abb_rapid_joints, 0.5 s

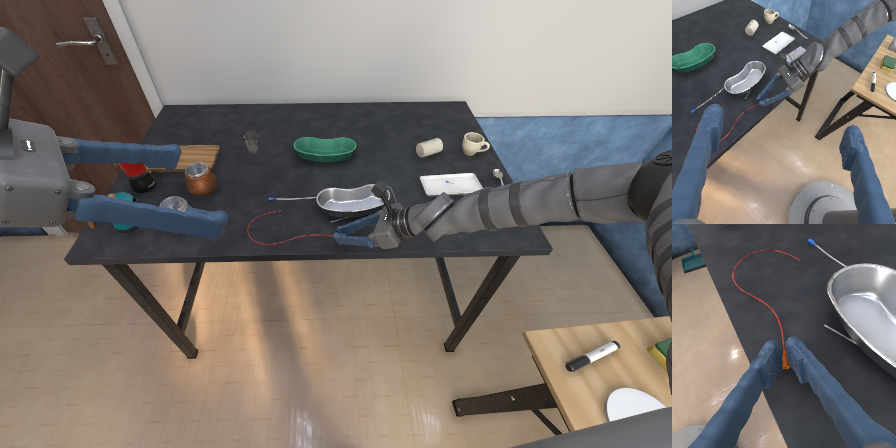R joints 81 46 -121 92 9 7 -116, 604 -131 29, 44 69 -57, 84 -54 -1, 6. L joints 50 46 -18 140 -123 100 -20, 412 96 390, 37 -73 -58, -90 -42 -4, 124. Camera 97 -16 645, 66 -13 -74, -20 -98 0
T_ROB_R: MoveAbsJ [80.7,46.4,-121.0,92.3,9.4,6.8,-116.1], vmax, fine, tool0;
T_ROB_R: g_MoveTo 5.9;
T_ROB_L: MoveAbsJ [50.4,46.0,-18.4,140.0,-123.0,100.1,-20.3], vmax, fine, tool0;
T_ROB_L: g_MoveTo 124.0;

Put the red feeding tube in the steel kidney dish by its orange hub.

T_ROB_R: MoveAbsJ [99.9,44.2,-133.1,98.5,10.7,8.2,-107.3], vmax, fine, tool0;
T_ROB_R: g_MoveTo 7.2;
